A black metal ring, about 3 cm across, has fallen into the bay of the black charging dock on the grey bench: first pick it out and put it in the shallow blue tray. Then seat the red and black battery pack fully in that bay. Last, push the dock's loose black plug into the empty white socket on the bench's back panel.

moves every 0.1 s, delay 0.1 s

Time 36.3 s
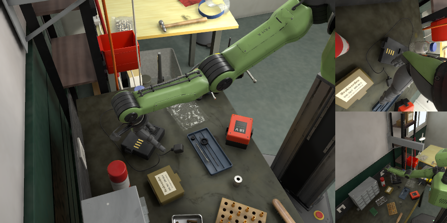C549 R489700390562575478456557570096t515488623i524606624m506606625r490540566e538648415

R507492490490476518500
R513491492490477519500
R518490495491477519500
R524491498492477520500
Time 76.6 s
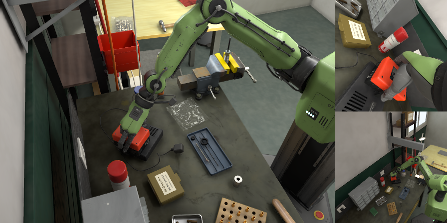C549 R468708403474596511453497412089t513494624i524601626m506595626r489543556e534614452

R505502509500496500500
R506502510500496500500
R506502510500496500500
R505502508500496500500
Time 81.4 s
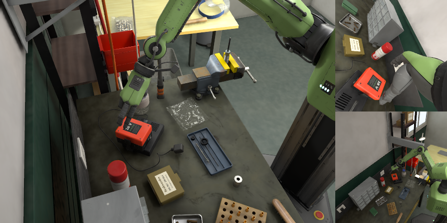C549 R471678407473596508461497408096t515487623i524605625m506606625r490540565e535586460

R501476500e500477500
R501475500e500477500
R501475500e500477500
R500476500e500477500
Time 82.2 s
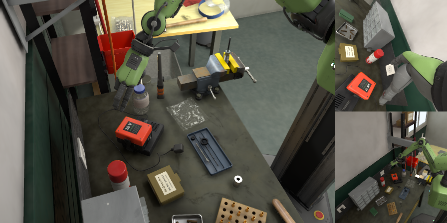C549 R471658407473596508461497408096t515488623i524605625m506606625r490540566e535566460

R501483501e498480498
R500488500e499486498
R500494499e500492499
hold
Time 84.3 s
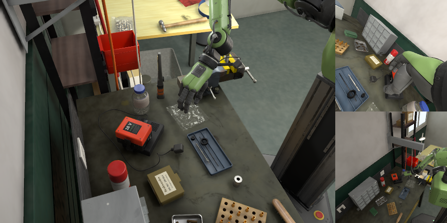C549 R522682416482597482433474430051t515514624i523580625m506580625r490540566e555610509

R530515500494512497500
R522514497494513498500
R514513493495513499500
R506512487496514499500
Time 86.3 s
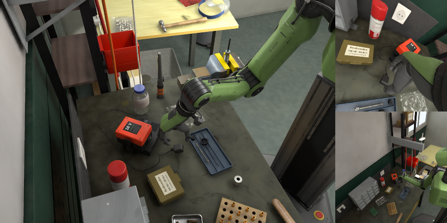C549 R508706398526596496404527507052t515513624i523580625m506580625r490540566e573680441

hold
R500499500500500500500
hold
hold
R500503499499499501500
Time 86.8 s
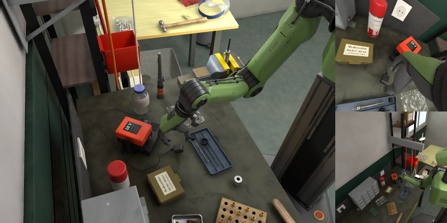C549 R508707398529596497405529509052t515513624i523580625m506580625r490540566e572680441

R501506499499498502500
R502507500499497502500
R501506500499497503500
R501505499
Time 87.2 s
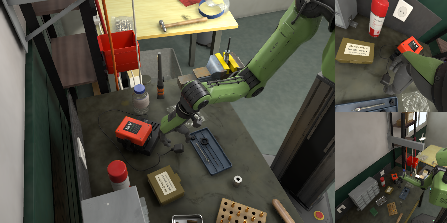C549 R508709398527596496404527507052t515513624i523580625m506580625r490540566e574681442

hold
hold
hold
R500501500
R500507500e500508500
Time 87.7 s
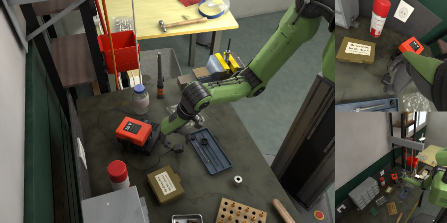C549 R509710398525597496403525505052t515513624i523580625m506580625r490540566e575681442

R500515500e500516500
R500520500e500520500
R500516500e500517500
R500509500
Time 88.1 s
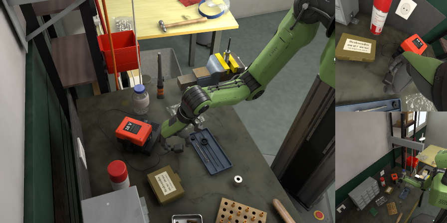C549 R508715398525597496403525505052t515513624i523580625m506580625r490540566e575686442

hold
hold
hold
hold
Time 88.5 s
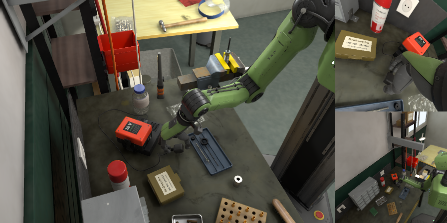C549 R508718398525597496403525505052t515513624i523580625m506580625r490540566e575689442

Rt500506500i500495500m500495500
hold
Ri500495500m500495500
Rt500504500i500495500m500495500
Rt500504500i500495500m500499500
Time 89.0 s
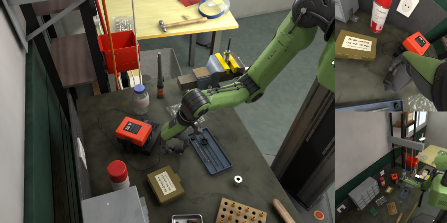C549 R508718398525597496403525505042t515518624i523575625m506576625r490540566e575688442

Rt500499500i500495500m500501500
Ri500495500
Ri500495500
Ri500495500
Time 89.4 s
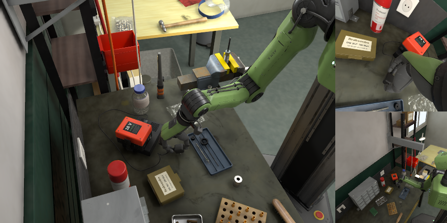C549 R508718398525597496403525505040t515518624i524569625m506576625r490540566e575688442

Ri500495500
Ri500494500
Rt500505499i500498499m500498499
Rt501516497i499495498m500493498r500500498
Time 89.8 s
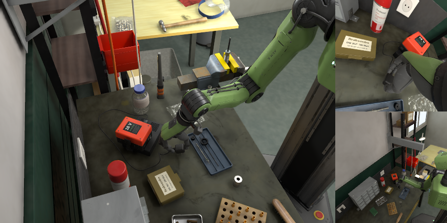C549 R508718398525597496403525505038t515516624i524564626m506576625r490540566e575688442

Rt502524495i498491497m500489497r500500497
Rt502523495i498488496r500500497
Ri498486496m500491498r500500497
Rr500500497
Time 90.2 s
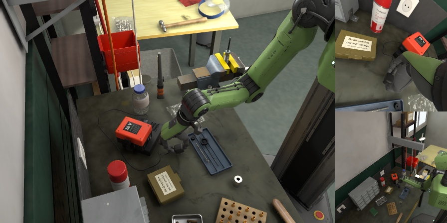C549 R508717398525597496403525505032t514521624i524566626m506573624r490540563e575688442

Rr500500497
Rt504521496r500500497
R501499500
R501497500t504521495r500501497
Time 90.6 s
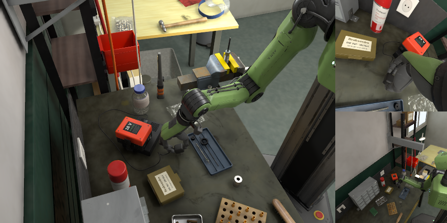C549 R508717398525597496403525505032t514521624i524565626m506572625r490540559e575688442

R500494499
R499489499
R500486500r500501499
R500484500t504523494i498485495m499490497
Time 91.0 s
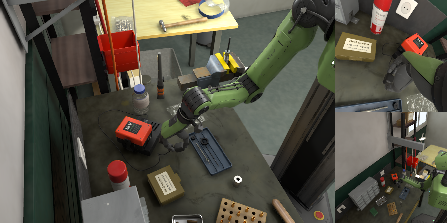C549 R508714398525597496403525505032t514521624i524565626m507572625r490541557e574688442

R500485500t504526493i498483495m499489497r500502499
R500489500500500500500t505529491i497482494m499488496
R500494500t504530490i497481493m500487495
R500497500
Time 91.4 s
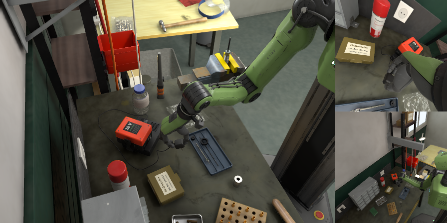C549 R509709398524597496403525505032t515521624i524565626m506572625r490543556e572687441

hold
hold
hold
R500499500501497500500
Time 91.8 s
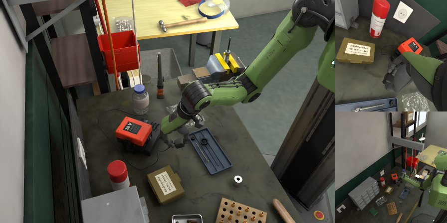C549 R508709398524597496403525505032t515521624i525565626m507572625r490543556e572687441

R500497500502494500500
R500494499504489500500
R501492498505485501500
R500490498507480501500
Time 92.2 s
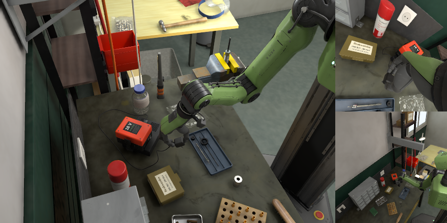C549 R508707398524597503403524495032t515521624i525565626m507572625r490543556e571687440

R500488498508478501500t506530490
R498486497508477502500
R497486497508476502500
R495485498509476502500
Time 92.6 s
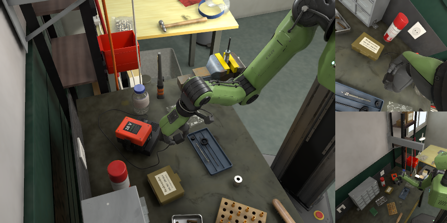C549 R508702398518596521408524468032t516521624i525565626m507572625r490543556e569686438

R493485498509476502500
R490485497509477502500
R488486496509477502500
R486486496509477503500
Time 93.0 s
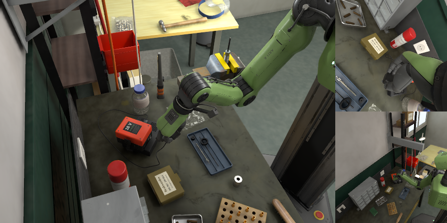C549 R504696397505593537423528442032t516521624i525565626m507572625r490543556e565684434

R485488497509476503500
R483488497510476503500
R482489496510477503500
R481490496510477503500
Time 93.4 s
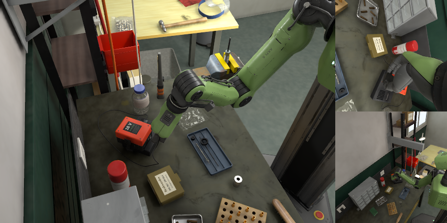C549 R496691396487586549445535424032t516521624i525565626m507572625r490543556e561680430

R480491496510477504500
R479491497510477504500t503530491m499487496
R479492497511477504500
R478493497511477504500
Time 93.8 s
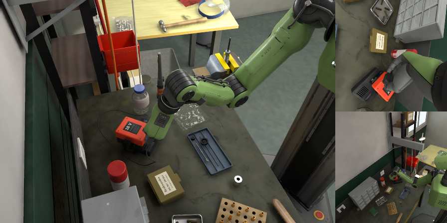C549 R487687395466578553470544416032t516521624i525565626m507572625r490543556e556677426

R478494497511478504500
R478494498511478504500
R477494499512478504500
R477496499512478504500
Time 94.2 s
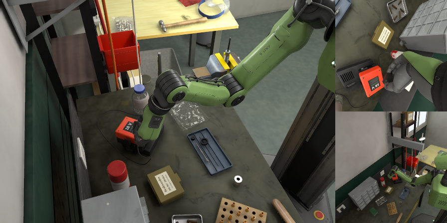C549 R477684394445567550494557418032t515521624i524565626m507572625r490543556e552673424

R477497499512478505500
R477499499512478505500
R477500500512478505500
R478501500513479505500
